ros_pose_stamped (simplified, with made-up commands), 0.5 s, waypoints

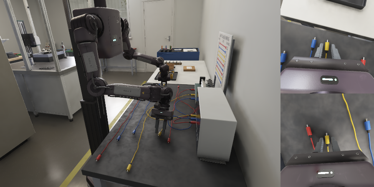R 447 -249 18, -6 -40 -91, -99 15 0, 27. L 356 501 18, -8 50 -86, 99 15 0, 27. Base. Camera 574 -964 551, -28 88 -39, 96 28 -5
right_pose: {position: {x: 0.4474, y: -0.2486, z: 0.0182}, orientation: {x: 0.636, y: -0.743, z: 0.134, w: 0.157}}
right_gripper: {position: 0.0267}
left_pose: {position: {x: 0.3565, y: 0.5007, z: 0.0182}, orientation: {x: -0.627, y: -0.734, z: -0.171, w: 0.198}}
left_gripper: {position: 0.0267}
base: {forward: 0.0000, left: 0.0000, turn_left: 0.000}

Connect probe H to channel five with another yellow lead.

right_pose: {position: {x: 0.4469, y: -0.2497, z: 0.0166}, orientation: {x: 0.636, y: -0.744, z: 0.134, w: 0.156}}
right_gripper: {position: 0.0000}
left_pose: {position: {x: 0.3566, y: 0.5012, z: 0.0163}, orientation: {x: -0.628, y: -0.733, z: -0.171, w: 0.197}}
left_gripper: {position: 0.0000}
